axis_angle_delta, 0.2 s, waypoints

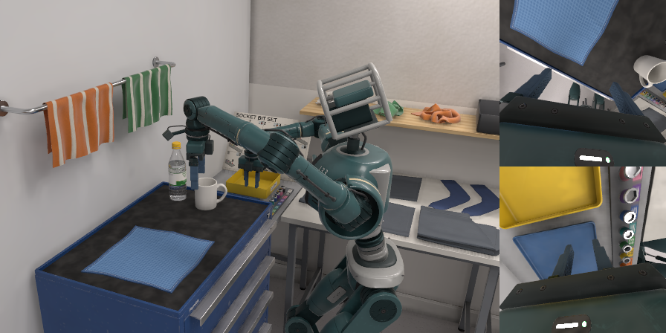R 372 -475 89, 0 0 -100, -96 30 0, 36. L 493 156 384, 0 0 -100, 0 -100 0, 110. Base. Camera 254 1513 973, 6 -93 -37, -100 -7 2

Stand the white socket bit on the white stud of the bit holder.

right position: 3.5 2.6 0.0; rotation: 0.34 -0.91 0.25 0.3
base: 0.0 0.0 0.0
